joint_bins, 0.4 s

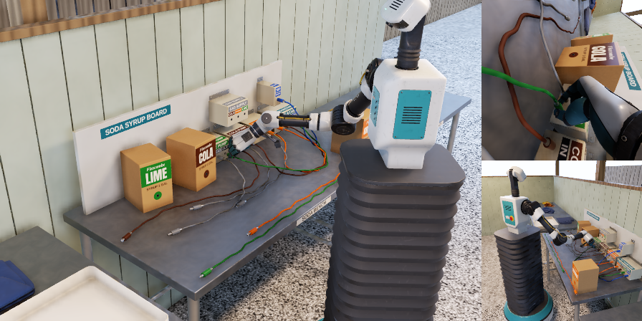R joints 11 39 74 64 -41 -89, 530 -507 61, 51 -40 -76, 61 79 0, 3, tips 16 34 124, 16 59 125, 7 45 62, -10 43 56, -22 42 51. Torso joints 432. Base. Camera 447 1556 1053, 2 -90 -44, -100 -3 1

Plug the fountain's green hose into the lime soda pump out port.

133 127 122 130 127 123 0 127 128 129 128 128 128 128 128 128 128 128 128 128 128 128 128 128 128 128
